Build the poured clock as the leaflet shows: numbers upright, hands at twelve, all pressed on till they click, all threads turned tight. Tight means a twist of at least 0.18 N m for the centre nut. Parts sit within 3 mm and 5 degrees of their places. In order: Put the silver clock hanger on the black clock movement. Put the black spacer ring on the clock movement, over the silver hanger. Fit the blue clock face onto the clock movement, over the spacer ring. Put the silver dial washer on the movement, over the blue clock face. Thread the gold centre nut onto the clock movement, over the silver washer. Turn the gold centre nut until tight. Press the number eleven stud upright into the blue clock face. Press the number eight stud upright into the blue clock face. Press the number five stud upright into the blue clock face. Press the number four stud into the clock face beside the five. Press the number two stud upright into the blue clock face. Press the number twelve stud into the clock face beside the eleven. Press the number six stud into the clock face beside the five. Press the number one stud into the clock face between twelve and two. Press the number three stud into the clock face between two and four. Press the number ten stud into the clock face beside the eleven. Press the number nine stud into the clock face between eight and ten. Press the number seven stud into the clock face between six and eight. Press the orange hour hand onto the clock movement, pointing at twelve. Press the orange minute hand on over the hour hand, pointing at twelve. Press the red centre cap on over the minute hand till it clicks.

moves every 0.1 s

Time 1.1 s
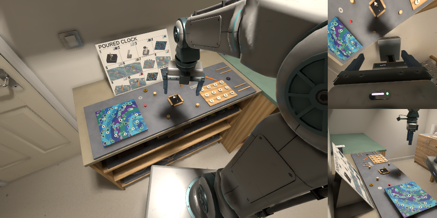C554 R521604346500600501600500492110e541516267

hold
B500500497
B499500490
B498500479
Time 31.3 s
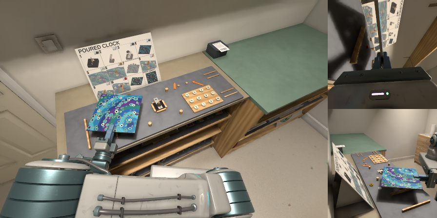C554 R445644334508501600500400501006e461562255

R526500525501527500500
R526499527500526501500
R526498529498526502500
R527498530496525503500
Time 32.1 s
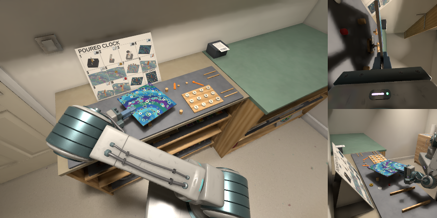C554 R468645358574512566509401508006e461567283

R527501530497521504500
R523501524498517503500
R518501519499512502500
R512500512500508501500
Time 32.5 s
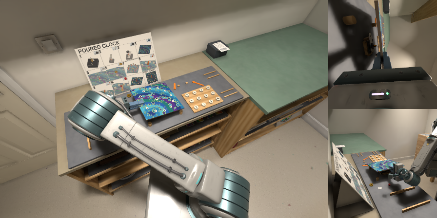C554 R478645369588519544517402509006e464570297

R507499507500505500500
R503500503
hold
R500499500
hold
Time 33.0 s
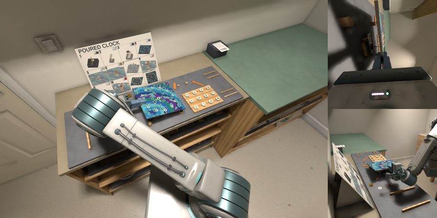C554 R479645370589520541518402508006e465571299

hold
R500499500500501499500
hold
hold
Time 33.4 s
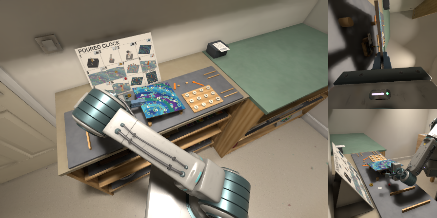C554 R479645370589520540518402508006e465572300

hold
R501503499501501499500
R502506498502502498500
R501508499502502498500
R500507500
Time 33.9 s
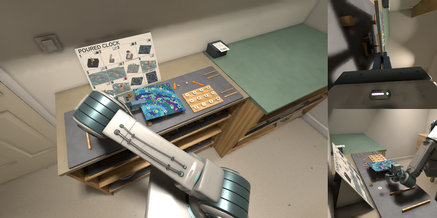C554 R479648370590518539517402506006e464574300

R501507500
R501507500
R500506500
R500505500
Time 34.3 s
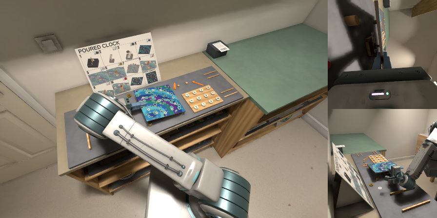C554 R479650370591518539517402506006e463577301

R501503499
R501502499
R500501500
hold
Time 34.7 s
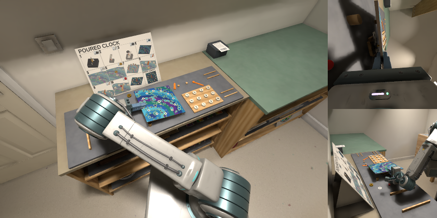C554 R479652370591518539517402506006e463578301

hold
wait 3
R501500500500500500510
R501500500500500500509
hold
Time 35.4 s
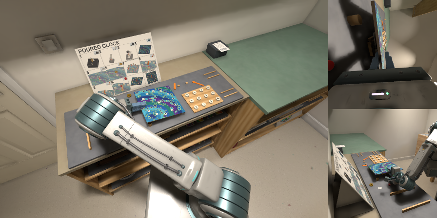C554 R479652370590518539517402507016e463577301

hold
R500499500500500500515
R501499500
hold
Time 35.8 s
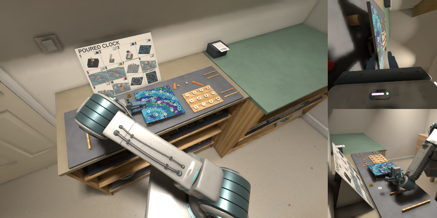C554 R479652370591518539517402507030e463577301

R501500500
R501500500500500500515
hold
R501500500500500500515
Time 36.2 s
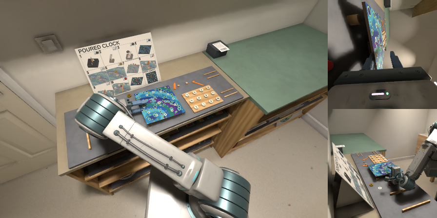C554 R480652370590518539517402507045e463577301

hold
R501499501500500500515
hold
R502499501500500500514
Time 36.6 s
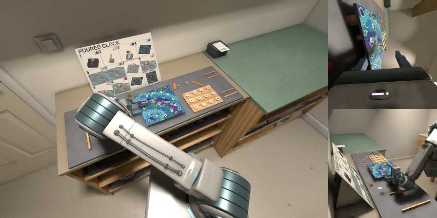C554 R480652371590518539517402507075e463577301

hold
hold
hold
R494499497
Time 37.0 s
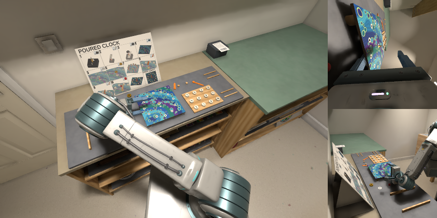C554 R480652371590518539517402507089e463577301

R487498494
R480497491
R478495490
R482492492
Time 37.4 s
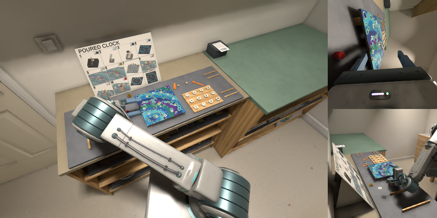C554 R472650367590518539517402507089e462578299

R489492495499501501463
R496497499495502505500
R501503502489504511467
R502507504484506517500
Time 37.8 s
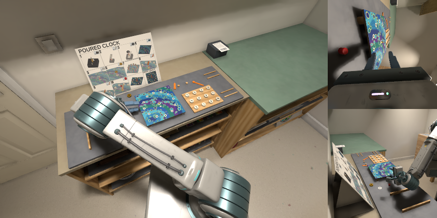C554 R470649367590527534524404513036e464575301

R499509504480506522500
R494510504480505525500
R489510505481505527500
R483511507484504529500
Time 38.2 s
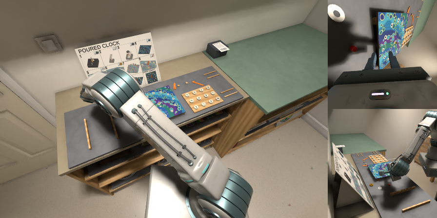C554 R467654369573567513559428536036e475566310

R478511510486503530500
R473510513489502531500
R469509517491502532500
R467507522494501533500
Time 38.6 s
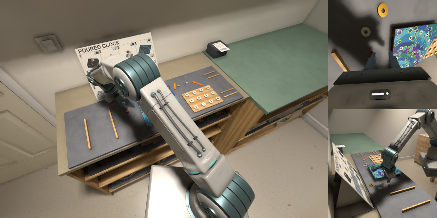C554 R458657374543590501582461542036e486561320

R467505525497501533500
R471502525500501529500
R477499522501502522500
R487499513501501513500
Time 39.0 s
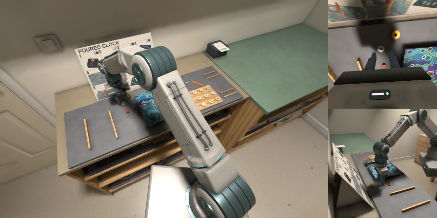C554 R445658385502600500591498541036e497560327

R495500505
hold
hold
hold
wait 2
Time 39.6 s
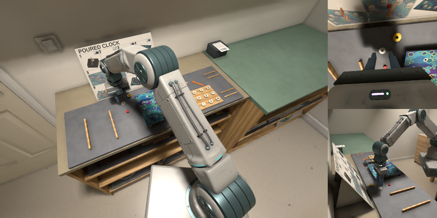C554 R445658385500600500591500541036e498560328

R500512499
R501522499
R501524499
R500515500
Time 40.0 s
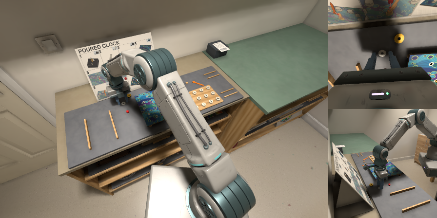C554 R445664385500600500591500541036e497563330

R500507500
hold
R501501500500500500479
hold
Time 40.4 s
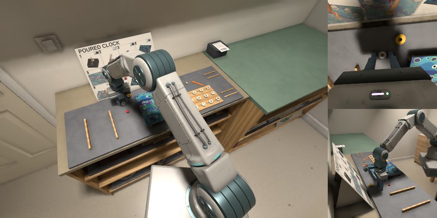C554 R444666385500600500591500541028e496564330

hold
hold
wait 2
R499487500
R500473500
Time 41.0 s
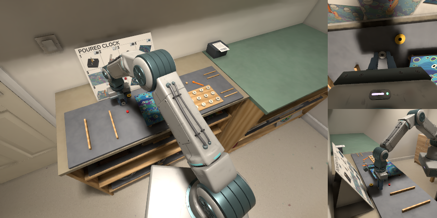C554 R445665385500600500591500541023e497564329

R503457500
R510453499
R527466497
R545484495
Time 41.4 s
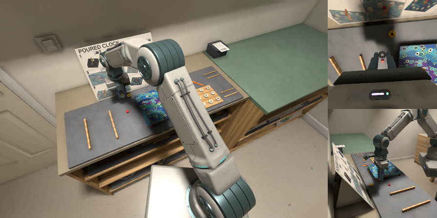C554 R450649384500600500591500541023e503553325

R555496494
R556498494
R556500493
R555500494
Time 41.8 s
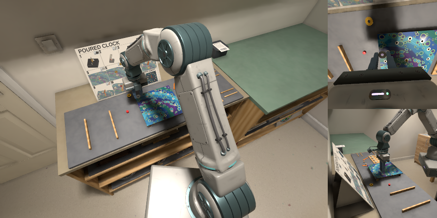C554 R472648382500600500591500541023e515543322

R551500494
R546500494
R537500495
R528500497
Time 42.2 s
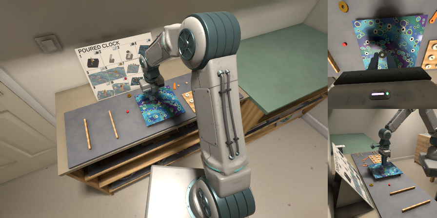C554 R491648379500600500591500541023e525537318

R519500498
R512500499
hold
hold
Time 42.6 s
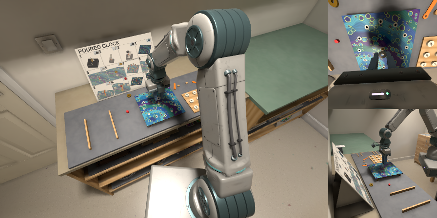C554 R497648378500600500591500541023e528536318

hold
hold
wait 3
R501505500
R501511499
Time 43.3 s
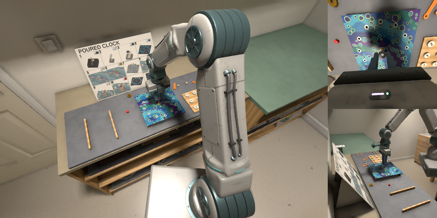C554 R497649379500600500591500541023e528536318

R501516499
R500516499
R500514500501500501500
R501511500
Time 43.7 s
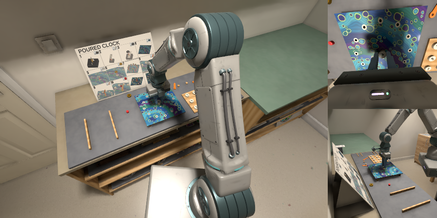C554 R497656378499600501591500541023e527538320

R501509500
R500508500
R500506500
R500505500
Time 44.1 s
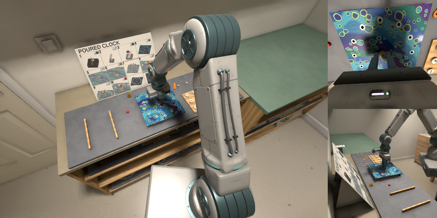C554 R497659378499600501591500541023e526540322

hold
R500501500
hold
hold
R500500500500500500510
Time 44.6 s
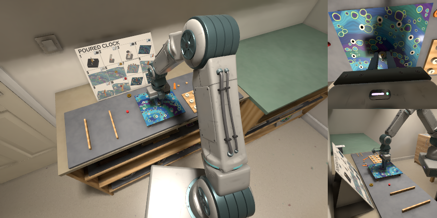C554 R497659378499600501591500541023e526540322

R500500500500500499508
hold
R500500500500500500500
R501493500
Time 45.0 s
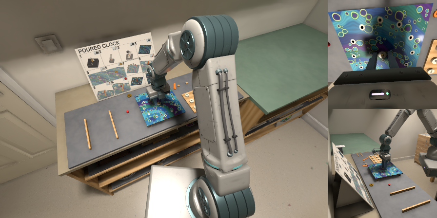C554 R497659378500600501591500541031e526540322

R501480500
R491472504
R476473510
R462483517499501500503
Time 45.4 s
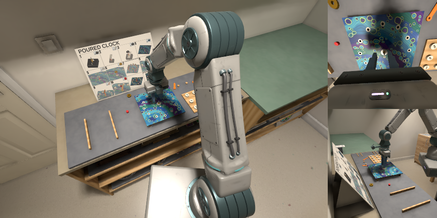C554 R495651380500600501591500541031e525538320

R455492521
R452499522500502500500
R451501522
R451501522500501500500
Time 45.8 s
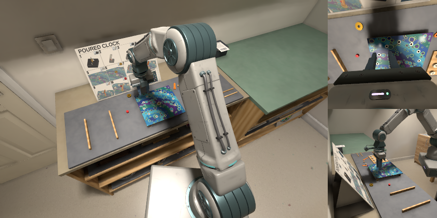C554 R474648389500600500592500539034e515546325

R451501523500501500500
R454506521500502500503
R459514518
R471521513
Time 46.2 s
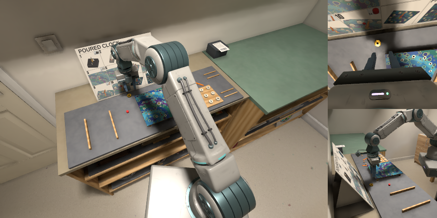C554 R457649397500600500593500538037e503561332

R486525507
R497521502
R501511500
hold
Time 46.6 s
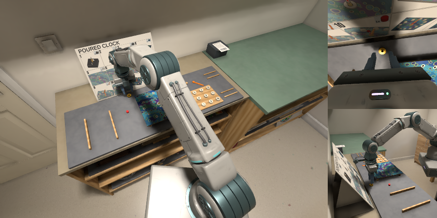C554 R451658400500600500593500537037e500568335

hold
hold
hold
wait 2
R500510499500505500500
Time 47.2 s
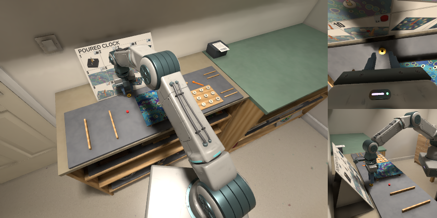C554 R451658400500600500593500537037e500568335

R500519499500509500500
R500521499500507500500
R501514500
R501506500
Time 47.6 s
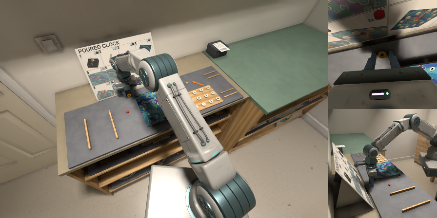C554 R451665399500600500596500529037e499571335

hold
hold
R500500500500500500479
hold
hold
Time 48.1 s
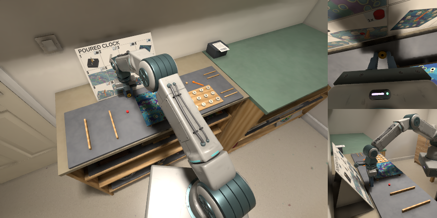C554 R451666399500600500596500529024e499571336

hold
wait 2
R500486500
R500471500
R503457499500498500500
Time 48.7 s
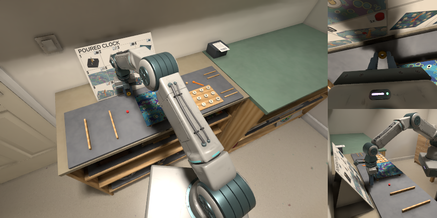C554 R451660399500600500596500529024e500568334

R508456497500494500500
R515468494500481500500
R522485490499467500500
R527496488499460500500
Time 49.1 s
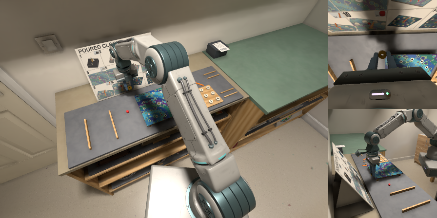C554 R457647397500600500585500553024e506558331

R529499488500459500500
R529499487500459500500
R529500486500459500500
R529500486499459501500
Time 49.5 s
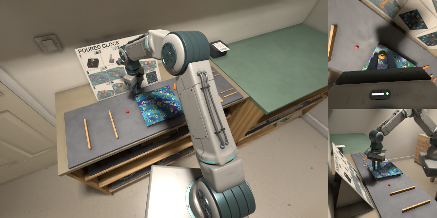C554 R469647392500600501541499591024e517550330

R529500486499459501500
R530499487500459500500
R529500487500459500500
R529500486500459500500
